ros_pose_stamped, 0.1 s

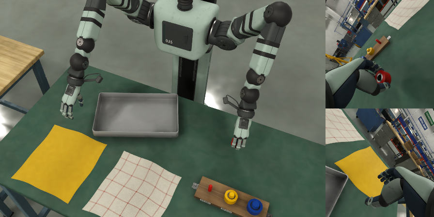R 613 -230 128, 0 0 -100, 100 -2 0, 59, tips 13 4 104, 18 75 105, 3 75 105, -11 75 102. L 439 394 64, 0 0 -100, -98 -19 0, 30, tips 13 -20 104, 19 -62 105, 3 -63 105, -11 -56 103. Base. Camera 1231 435 1159, -58 -26 -77, -42 91 0
right_pose: {position: {x: 0.6128, y: -0.2302, z: 0.1284}, orientation: {x: 0.716, y: 0.698, z: 0.001, w: 0.002}}
right_gripper: {position: 0.0586}
right_thumb: {thumb_x: 0.0125, thumb_y: 0.0037, thumb_z: 0.1044}
right_index: {index_x: 0.0175, index_y: 0.0750, index_z: 0.1055}
right_middle: {middle_x: 0.0030, middle_y: 0.0747, middle_z: 0.1054}
right_ring: {ring_x: -0.0107, ring_y: 0.0755, ring_z: 0.1024}
left_pose: {position: {x: 0.4394, y: 0.3940, z: 0.0636}, orientation: {x: -0.773, y: 0.635, z: 0.002, w: 0.001}}
left_gripper: {position: 0.0298}
left_thumb: {thumb_x: 0.0127, thumb_y: -0.0203, thumb_z: 0.1041}
left_index: {index_x: 0.0192, index_y: -0.0619, index_z: 0.1053}
left_middle: {middle_x: 0.0035, middle_y: -0.0635, middle_z: 0.1054}
left_ring: {ring_x: -0.0109, ring_y: -0.0564, ring_z: 0.1025}
base: {forward: 0.0000, left: 0.0000, turn_left: 0.000}

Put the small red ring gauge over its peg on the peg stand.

right_pose: {position: {x: 0.6124, y: -0.2309, z: 0.1283}, orientation: {x: 0.716, y: 0.698, z: 0.002, w: 0.001}}
right_thumb: {thumb_x: 0.0125, thumb_y: 0.0029, thumb_z: 0.1050}
right_index: {index_x: 0.0177, index_y: 0.0756, index_z: 0.1055}
right_middle: {middle_x: 0.0030, middle_y: 0.0745, middle_z: 0.1054}
left_pose: {position: {x: 0.4679, y: 0.3896, z: 0.1049}, orientation: {x: -0.776, y: 0.631, z: 0.000, w: 0.005}}
left_gripper: {position: 0.0153}
left_thumb: {thumb_x: 0.0177, thumb_y: -0.0583, thumb_z: 0.0860}
left_index: {index_x: 0.0171, index_y: -0.0361, index_z: 0.0962}
left_middle: {middle_x: 0.0041, middle_y: -0.0472, middle_z: 0.1002}
left_ring: {ring_x: -0.0109, ring_y: -0.0556, ring_z: 0.1025}
base: {forward: -0.0001, left: -0.0002, turn_left: 0.000}
